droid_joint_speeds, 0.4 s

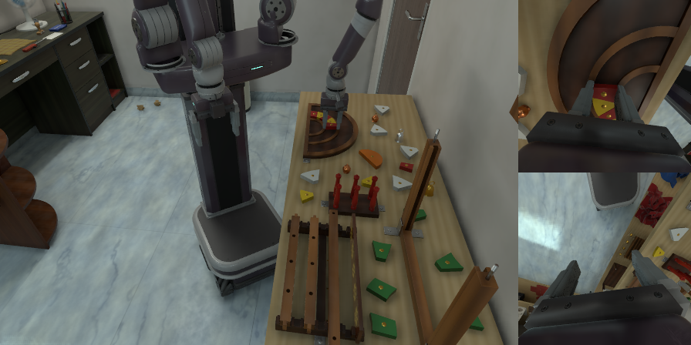R joints -13 9 35 119 0 17 13, 325 -128 232, 0 0 -100, 0 100 0, 94. L joints 56 45 49 108 0 -22 90, 173 354 34, -1 0 -100, -56 -83 1, 40. Torso joints 793. Base. Camera 1078 -322 745, -71 29 -65, 41 91 -4

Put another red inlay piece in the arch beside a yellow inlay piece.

[0.00, 0.00, 0.00, 0.00, 0.00, 0.00, 0.00, 0.00, 0.01, 0.03, 0.02, -0.03, 0.01, -0.03, 0.00, 0.64, 0.000, 0.000, 0.000, 0.000]
